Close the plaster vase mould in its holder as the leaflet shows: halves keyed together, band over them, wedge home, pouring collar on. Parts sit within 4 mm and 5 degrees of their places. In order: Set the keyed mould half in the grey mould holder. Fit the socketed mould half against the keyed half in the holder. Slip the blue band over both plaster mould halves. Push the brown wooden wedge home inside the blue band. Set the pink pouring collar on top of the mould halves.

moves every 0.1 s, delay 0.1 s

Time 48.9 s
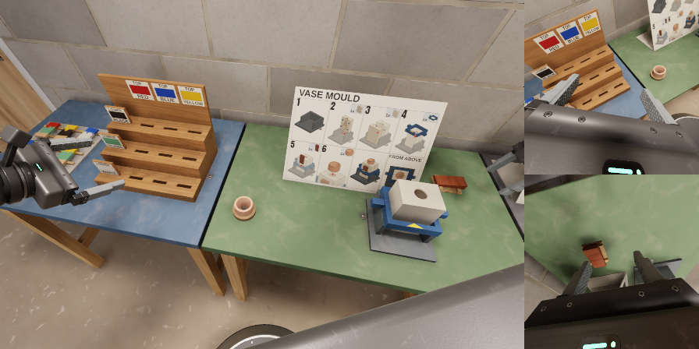C551 R663641356471596505483500402076e629561317 L413599336545551573566536434110e345586243

B529500500
hold
hold
hold
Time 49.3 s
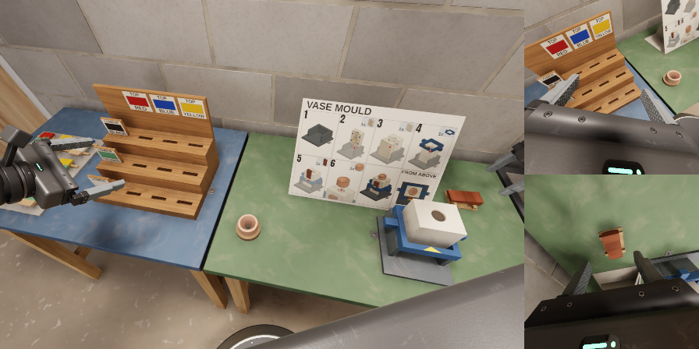C551 R663641356471596504483499402076e630561314 L413599336545551573566536434110e345586240

hold
hold
hold
hold
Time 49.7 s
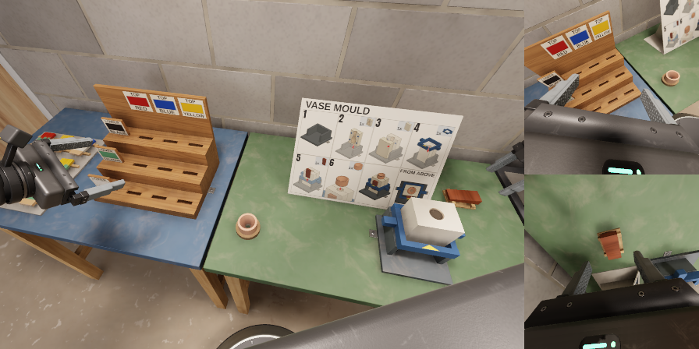C551 R663641356471596505483500402076e630561315 L413599336545551573566536434110e345586241

hold
hold
hold
R500502501
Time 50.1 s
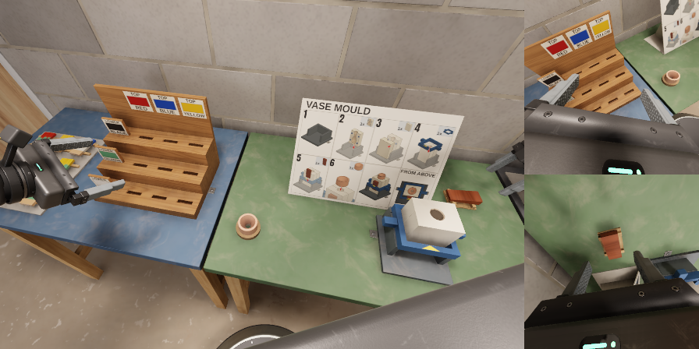C551 R663641356471596505483500402076e629561316 L413599336545551573566536434110e345586242

R499509500
R497518500
R496527500
R495533500500500500479
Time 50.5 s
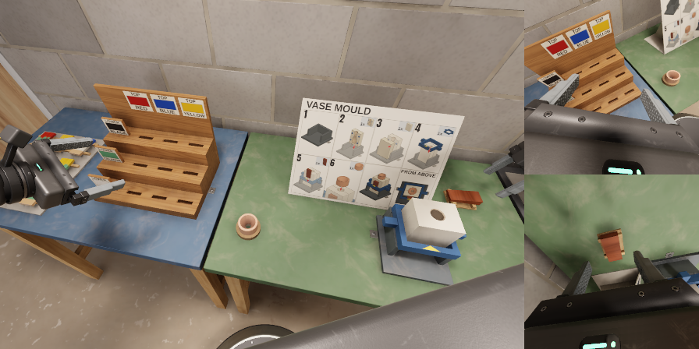C551 R662646356471596505483500402076e630565315 L413599336545551573566536434110e345586242

R495533501
R496530501
R497523500
R498516500
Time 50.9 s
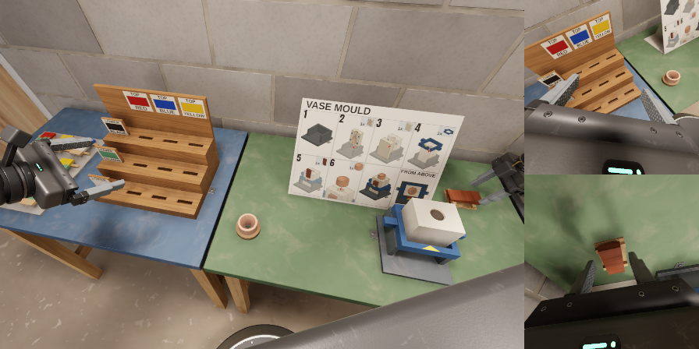C551 R660659356471596504483499401055e629572314 L413599336545551573566536434110e345586242

R499508500
R500503500
hold
hold
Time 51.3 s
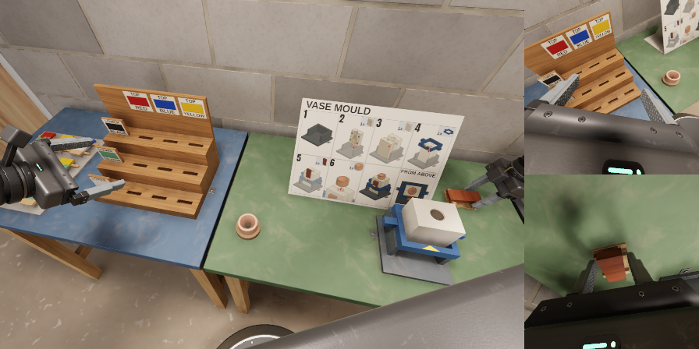C551 R660662356471596505483500402055e628574314 L413599336545551573566536434110e345586242

R500499500500500500460
R500499500500500500460
R500500500500500500460
R500500500500500500460
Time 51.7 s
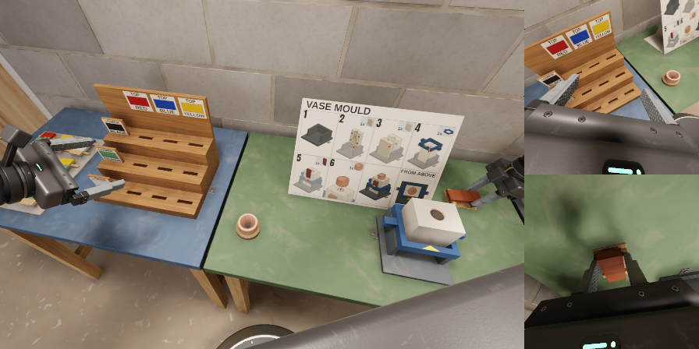C551 R660662356471596505483500402039e628574314 L413599336545551573566536434110e345586242

R500499500
R500495500
R500489500
R500480500
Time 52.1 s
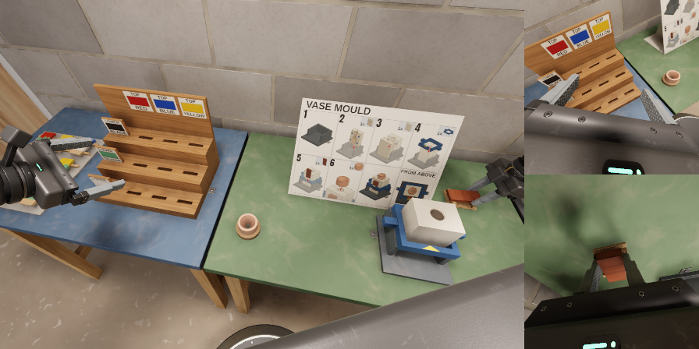C551 R660661356471596505483500402039e629572314 L413599336545551573566536434110e345586242

R499475500
R499475499
R499479499
R500488499
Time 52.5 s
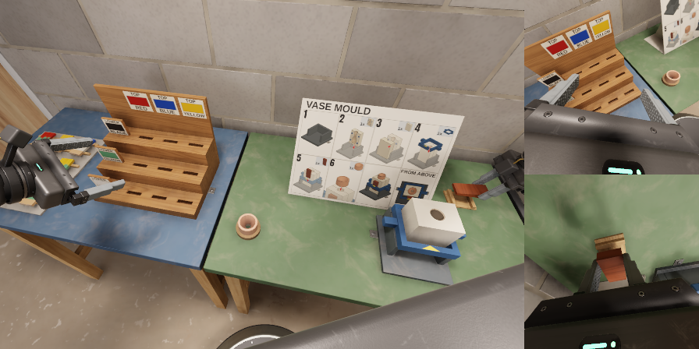C551 R660651357471596505483500402039e631565313 L413599336545551573566536434110e345586242

R500495500
R500500500
hold
hold
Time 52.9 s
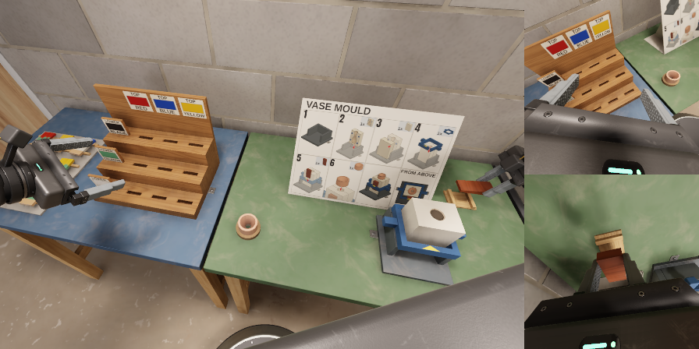C551 R660649356471596505483500402039e631565314 L413599336545551573566536434110e345586242

hold
hold
B493500500
B481500500
B468500500
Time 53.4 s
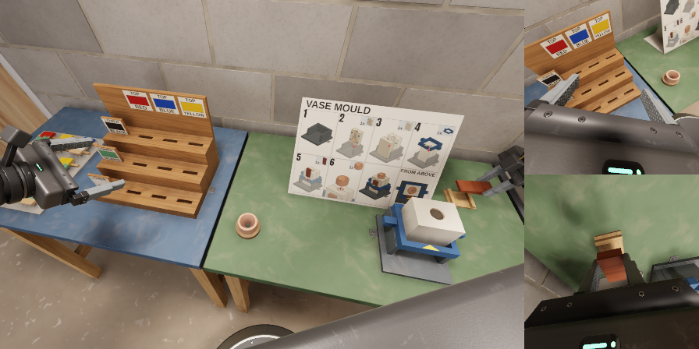C551 R660650356471596504483499401039e631565312 L413600336545552573566536434110e345586240

B457500500
R501497496501500500500 B446500500
B440500501
B436500501
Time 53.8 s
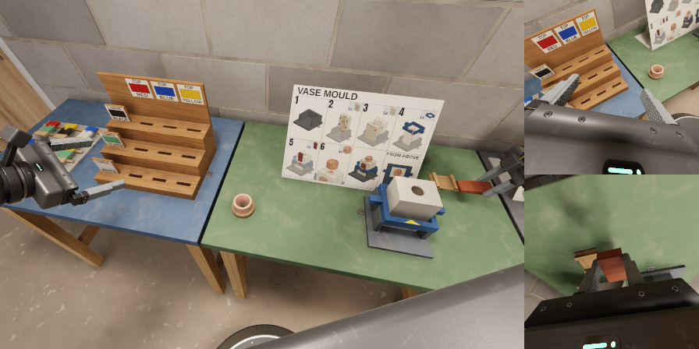C551 R660649356471596505483500402039e631564313 L413599336545551573566536434110e345586242

B435500500
B437500500
R500500500 B443500500
B452500500
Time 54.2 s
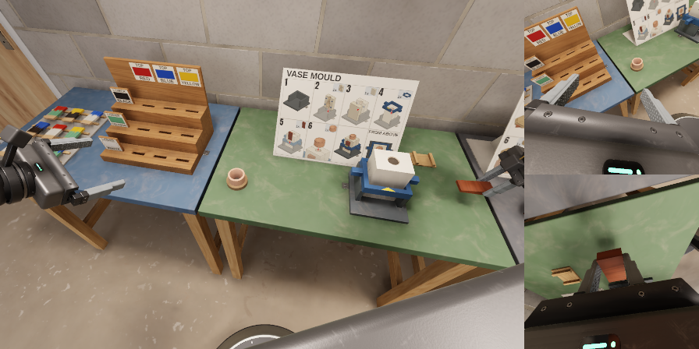C551 R660649357471596505483500402039e631564314 L413599336545551574566536434110e345586243

B462500500
B476500500
B489500500
hold
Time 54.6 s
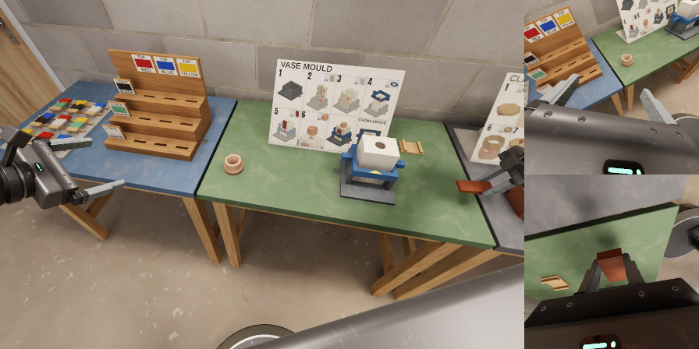C551 R659649357471596505483500401039e631565314 L413599336545551574566536435110e345586243

hold
hold
hold
hold
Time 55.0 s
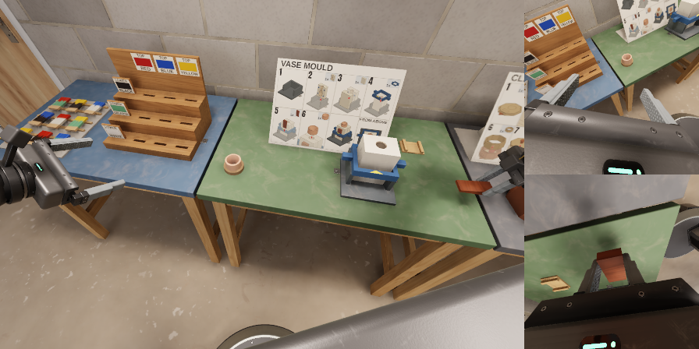C551 R660649357471596505483500401039e631565313 L413599336545551573566536434110e345586242

hold
hold
R493500502499496499500
R485501503498492497500
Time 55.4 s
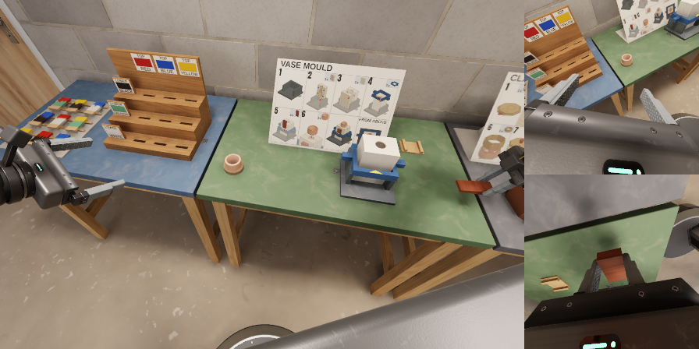C551 R659649357471596504484500401039e631564313 L413599336545551573566536434110e345586242

R476500505496488494500
R470499506496486492500
R464495508497484491500
R463491508498484490500
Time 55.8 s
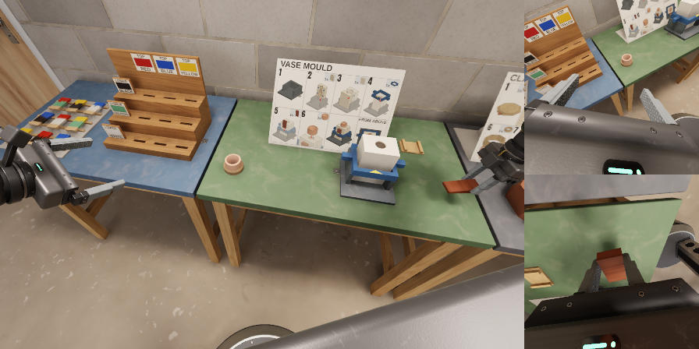C551 R647649359482598495503495400039e633559311 L413599336545551573566536434110e345586242

R463486509500484489500
R465483508502485488500
R467480507504486487500
R469479506506486487500e503486495 Le500500500
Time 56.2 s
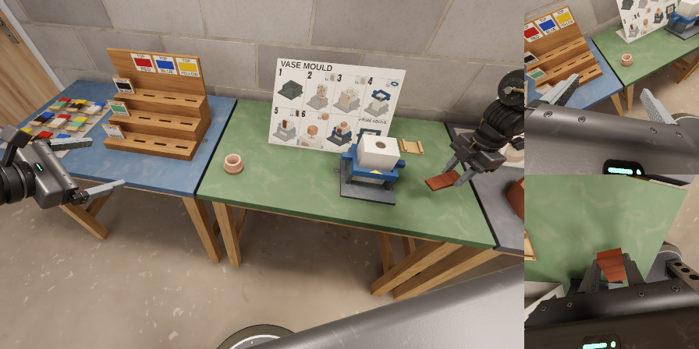C551 R633643363500600495524495403039e635555309 L413599336545551573566536434110e345586242

R471478505507486488500e503484495
R473478504508487489500
R476479502509487490500
R478481501510487491500
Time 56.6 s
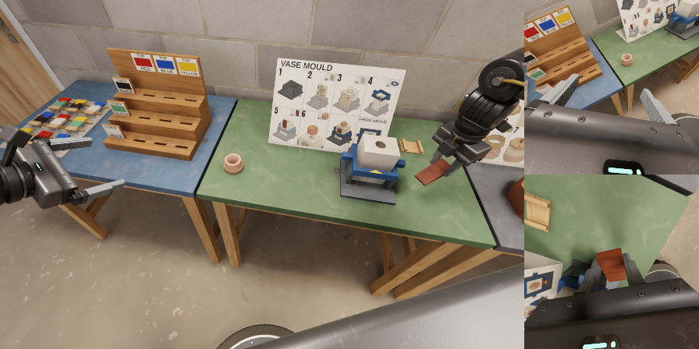C551 R622633364516598509541501409039e636550307 L413599336545551573566536434110e345586242

R480482500511486491500
R481482500512486491500e504494493
R482484499512487491500e503494495
R483486499512487492500e502495496
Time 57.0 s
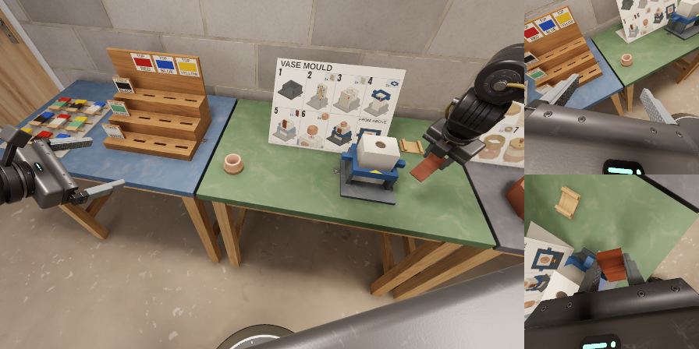C551 R614627364525592529558509419039e638548304 L413599336545551573566536434110e345586242

R484489499512487492500
R485490499512486493500
R485492498512486492500
R485493498512487492500
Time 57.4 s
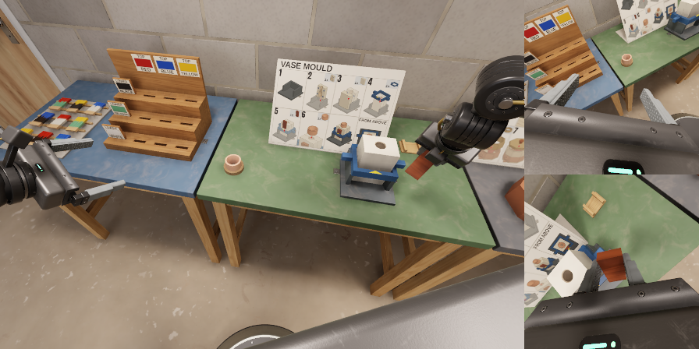C551 R608623364527583549574514434039e639548302 L413599336545551573566536434110e345586242

R484495499512487492500
R483496501512487492500
R483497501513487492500
R483499501513488491500
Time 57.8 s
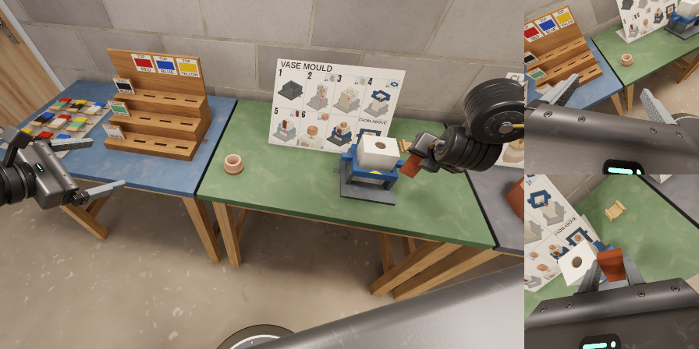C551 R601621364526570567586515451039e639550303 L413599336545551573566536434110e345586242

R482501502513488491500
R480502505513488491500
R481503506512490491500
R483503505511492492500e489518514
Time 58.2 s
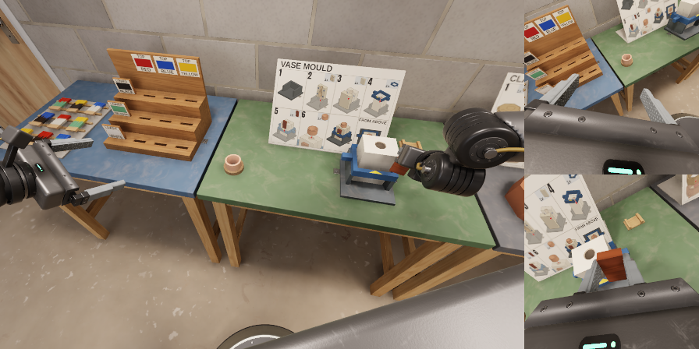C551 R594622365522553582594510468039e636554308 L413599336545551573566536434110e345586242

R482504506511493493500e484519520
R480506508512493492500e480520524
R478507510512494491500e478517525
R481507508510495492500
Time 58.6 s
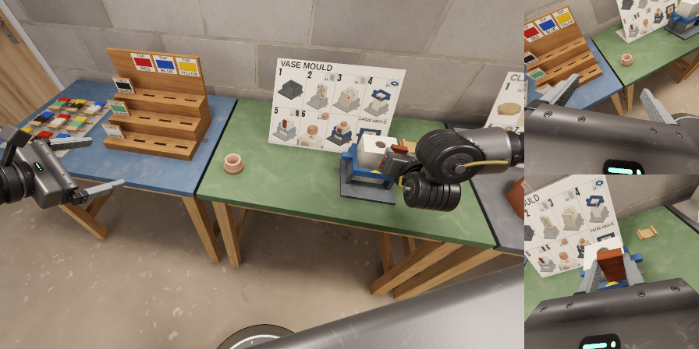C551 R586624368519537591598504478039e628561316 L413599336545551573566536434110e345586242

R487504505508497495500
R493501502504498498500
hold
hold
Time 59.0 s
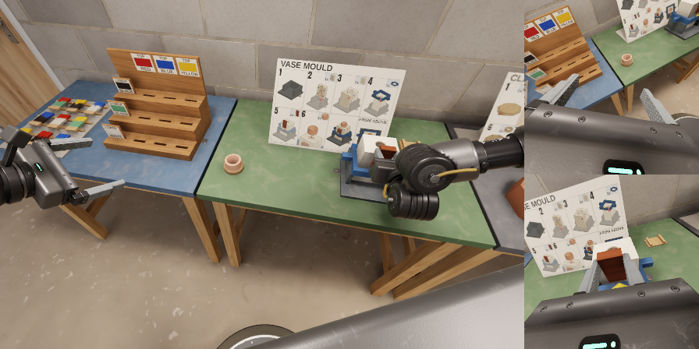C551 R582625370517530594598501481039e625564320 L413599336545551573566536434110e345586242

hold
R501505502
R502511505500500499500
R502516505
R501518503
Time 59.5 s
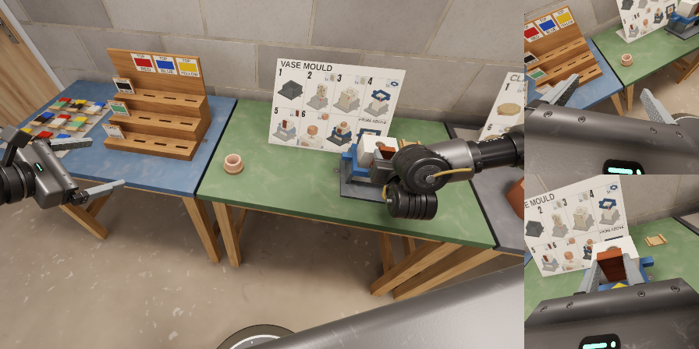C551 R583628371518529594598500482039e621566323 L413599336545551573566536434110e345586242

R501520501
R500522500
R500519501
R500516501
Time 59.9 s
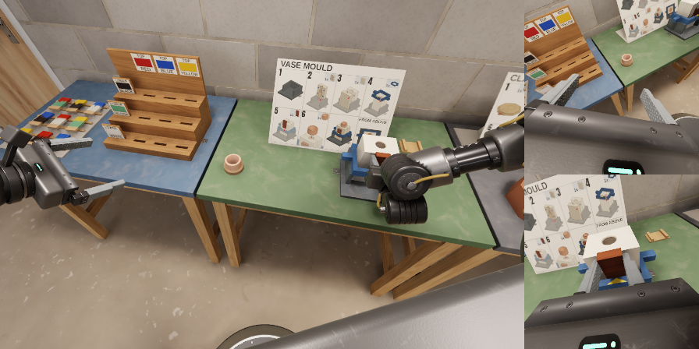C551 R583636372518529594598500482039e616571327 L413599336545551573566536434110e345586242

R500511501
R501509499
hold
R500502499
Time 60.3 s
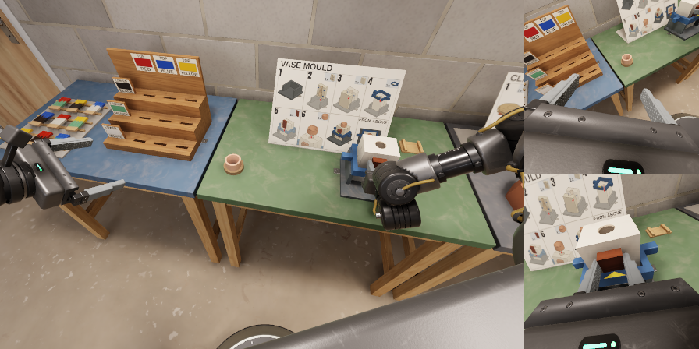C551 R583640372518529594598500481039e614573328 L413599336545551573566536434110e345586242

hold
R500501500500500500500
hold
hold
R500500500500500500517
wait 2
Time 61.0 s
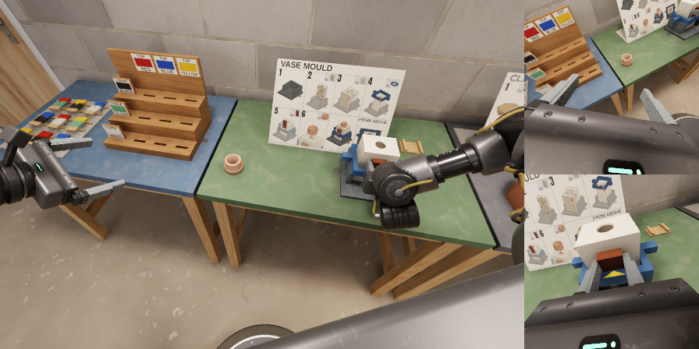C551 R583640372518529594598500481040e614573328 L413599336545551573566536434110e345586242

hold
hold
hold
R499497495498499500514
R497491486495497501500
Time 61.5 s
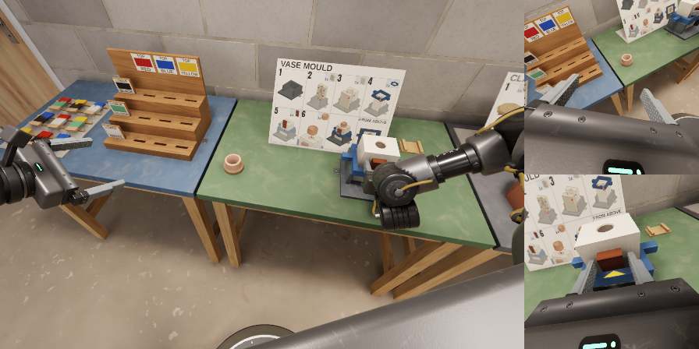C551 R583640372518530594598500481062e614572328 L413599336545551573566536434110e345586242

R491485479492495501500
R482481476489492501500
R468483483488490501500e507482497
R455490497489489500500e490484511
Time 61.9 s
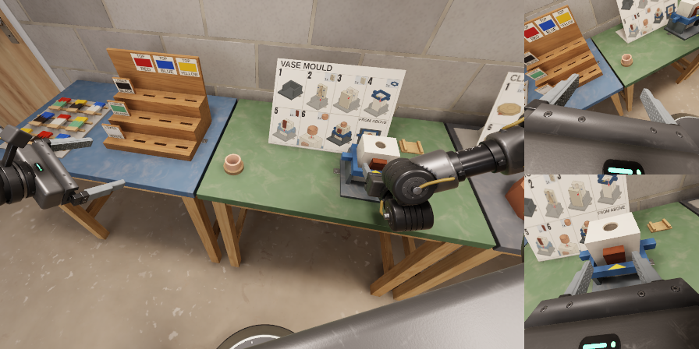C551 R578634364510541591599499490070e620566324 L413599336545551573566536434110e345586242

R446496510491488499520
R443499515493488498500
R443499514494489498500e469494522
R444500512494490499500e476496515
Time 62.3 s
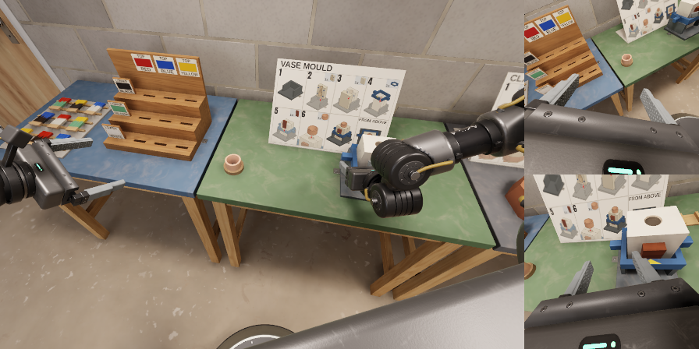C551 R557633367497552586600497506079e609563333 L413599336545551573566536434110e345586241

R445500512493490500500e477498513
R445500513494490500500e472498515
R443500513494491499500e465497518
R443501513495491499500e466497514
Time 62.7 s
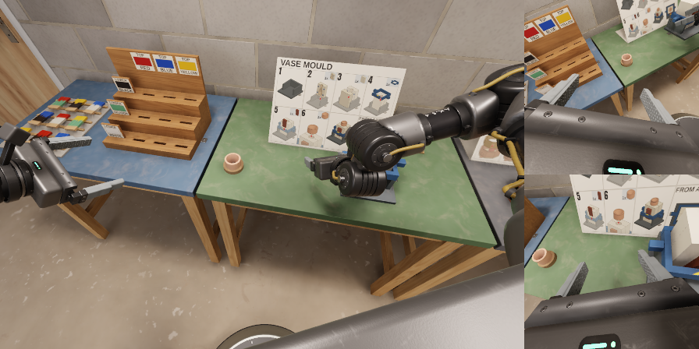C551 R534632373486559580598497519090e596560340 L413597336545551573566536434110e345585242

R444502512495492499500
R446504512495492499500
R445503513495492500500
R446505513495492500500
